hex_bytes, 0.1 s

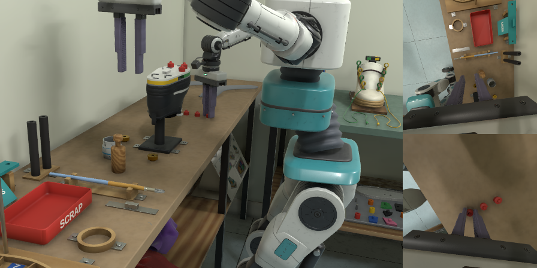R 48 469 1617, 0 100 0, -64 0 77, 19. L -151 188 998, 0 100 0, -96 0 28, 30. Base. Camera 485, 1 32 95, 100 -4 0

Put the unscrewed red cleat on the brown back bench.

800800800800800800C53800800800800800800C41800800800
